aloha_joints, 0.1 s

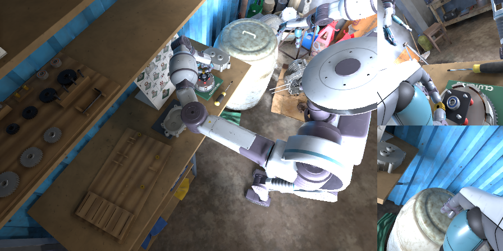R joints 62 140 -78 133 66 -11 48, 299 -653 152, -1 0 -100, 94 -35 0, 119, tips 21 -14 152, 30 130 154, 6 130 155. L joints 105 -3 -82 56 114 -88 -87, 691 -259 91, -1 -2 -100, 81 58 -1, 3, tips 26 -41 133, 27 -75 136, 8 -54 85. Torso joints 448. Base. Camera 324 556 1185, 23 -37 -90, -89 -44 -5
[1.839, -0.050, -1.432, 0.986, 1.985, -1.533, -1.510, 0.03, 0.026, -0.041, 0.133, 0.027, -0.075, 0.136, 0.008, -0.054, 0.085, 1.088, 2.436, -1.367, 2.315, 1.145, -0.197, 0.842, 1.00, 0.021, -0.014, 0.152, 0.030, 0.130, 0.154, 0.006, 0.130, 0.155, 0.448, 0.000, 0.000, 0.000]

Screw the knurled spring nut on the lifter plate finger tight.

[1.856, -0.107, -1.451, 0.896, 2.002, -1.643, -1.671, 0.00, 0.025, -0.048, 0.130, 0.028, -0.065, 0.131, 0.008, -0.054, 0.081, 1.089, 2.437, -1.366, 2.317, 1.144, -0.198, 0.843, 1.00, 0.021, -0.014, 0.152, 0.030, 0.130, 0.154, 0.006, 0.130, 0.155, 0.447, 0.000, 0.000, 0.000]
